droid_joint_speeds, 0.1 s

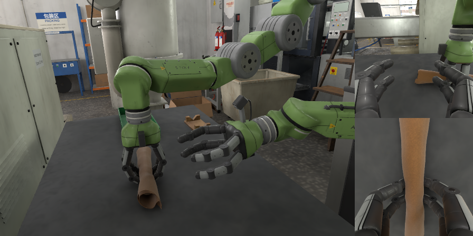R joints -15 39 17 39 141 117 -21, 634 -47 16, 0 0 -100, -100 6 0, 20, tips 18 -17 146, 18 20 146, -18 18 146, -18 -18 146. L joints -29 -47 58 80 100 37 -30, 546 82 120, 99 2 -17, 1 -100 -5, 79, tips 18 48 147, 18 -48 147, -18 -48 146, -18 48 147. Torso joints 734. Base. Camera 675 510 358, -22 -92 -33, -97 25 -5

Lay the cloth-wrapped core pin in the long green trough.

[0.00, -0.08, 0.12, 0.06, -0.08, 0.14, -0.08, 0.96, 0.000, -0.004, 0.009, 0.000, 0.003, 0.010, 0.000, 0.000, 0.000, 0.000, -0.015, 0.013, 0.00, -0.01, 0.00, 0.01, -0.01, 0.00, 0.00, 0.37, 0.000, 0.000, 0.000, 0.000, 0.000, 0.000, 0.000, 0.000, 0.000, 0.000, 0.000, 0.000, 0.000, 0.000, 0.000, 0.00]
